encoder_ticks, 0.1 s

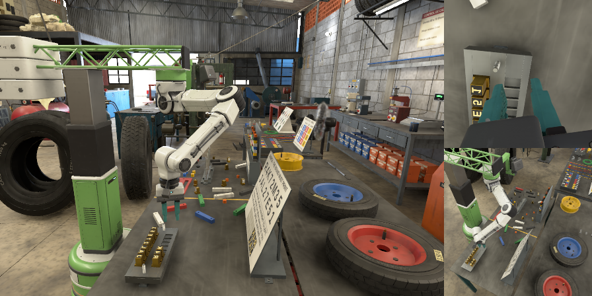R joints 34 97 123 102 -91 -56 119, 411 -413 102, 0 0 -100, 96 30 0, 32. Torso joints 502. Base. Camera 638 -1272 588, -5 97 -25, 100 5 1
2439,3157,3452,3209,1013,1409,3402,32,502,0,0,2048

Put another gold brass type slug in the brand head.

2439,3158,3452,3211,1014,1410,3399,32,502,-18,32,2048
